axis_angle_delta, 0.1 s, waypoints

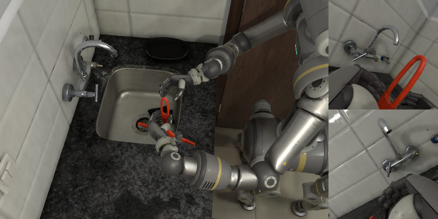R 646 138 985, 36 90 -26, 93 -36 4, 39, tips 13 12 104, 18 64 105, 4 63 105, -10 64 102, -23 61 93. L 645 251 1023, -27 -92 -27, -96 29 -2, 21, tips 15 -23 104, 17 -58 105, 3 -54 105, -11 -52 102, -23 -53 92. Camera 570 877 1978, 7 -56 -82, -99 -12 0

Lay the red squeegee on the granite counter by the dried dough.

right position: 0.6 -1.1 -0.1; rotation: -0.53 0.47 -0.71 8.5; gripper: 4.6; thumb: 0.0 -0.3 0.0; index: 0.0 0.4 0.0; middle: -0.1 0.4 0.0; ring: -0.1 0.4 0.0; little: 0.0 0.8 -0.1
left position: -0.1 1.8 -1.1; rotation: 0.94 -0.34 -0.06 9.0; gripper: 0.6; thumb: -0.1 -2.2 -0.7; index: 0.0 1.0 -0.3; middle: 0.0 0.9 -0.3; ring: 0.0 0.2 -0.1; little: 0.0 0.0 0.0
